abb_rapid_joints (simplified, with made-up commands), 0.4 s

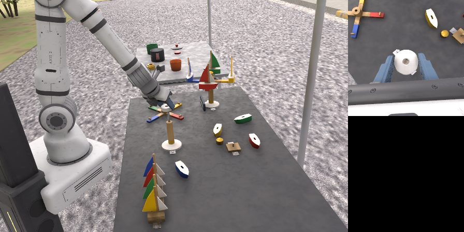R joints 45 5 144 87 26 55, 407 -205 221, 62 1 -79, 1 -100 -1, 46. Torso joints 533. Base. Camera -477 -873 737, 72 52 -46, 55 -83 -9
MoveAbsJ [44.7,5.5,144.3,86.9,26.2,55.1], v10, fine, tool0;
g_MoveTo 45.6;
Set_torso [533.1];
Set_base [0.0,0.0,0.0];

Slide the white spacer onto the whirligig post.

MoveAbsJ [42.4,6.0,143.9,89.2,25.0,54.8], v30, fine, tool0;
g_MoveTo 35.7;
Set_base [0.1,0.0,0.0];
